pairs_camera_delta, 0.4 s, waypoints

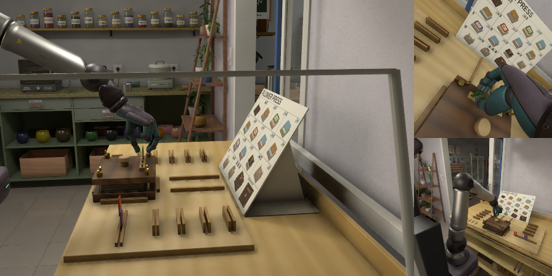R -183 28 1233, 3 97 26, 99 -6 11, 16, tips 15 31 124, 23 63 125, 6 63 125, -10 41 59, -22 40 53. Base. Camera 427, -1 -97 -23

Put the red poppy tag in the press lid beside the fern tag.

position x=+0 y=-3 z=+0 grip=+2 thumb thumb_x=+0 thumb_y=-1 thumb_z=+0 index index_x=+0 index_y=+1 index_z=+0 middle middle_x=+0 middle_y=+1 middle_z=+0 ring ring_x=+0 ring_y=+0 ring_z=+5 little little_x=+1 little_y=-1 little_z=+5
